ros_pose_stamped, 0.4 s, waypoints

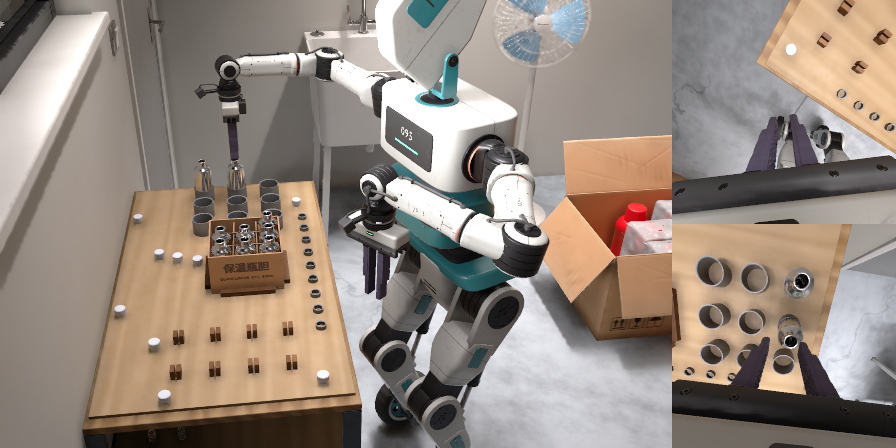R 366 -604 177, 0 1 -100, -34 -94 -1, 46. L 363 239 206, 0 0 -100, 36 -93 0, 20. Base. Camera 1030 1347 1145, -39 -76 -51, -89 46 0
right_pose: {position: {x: 0.3665, y: -0.6041, z: 0.1773}, orientation: {x: -0.985, y: 0.172, z: 0.003, w: 0.006}}
right_gripper: {position: 0.0459}
left_pose: {position: {x: 0.3629, y: 0.2389, z: 0.2063}, orientation: {x: 0.983, y: 0.181, z: 0.000, w: 0.001}}
left_gripper: {position: 0.0198}
base: {forward: 0.0000, left: 0.0000, turn_left: 0.000}

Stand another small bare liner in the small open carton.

right_pose: {position: {x: 0.3650, y: -0.6155, z: 0.1444}, orientation: {x: -0.985, y: 0.173, z: 0.002, w: 0.001}}
left_pose: {position: {x: 0.3628, y: 0.2399, z: 0.2063}, orientation: {x: 0.984, y: 0.176, z: -0.001, w: 0.000}}
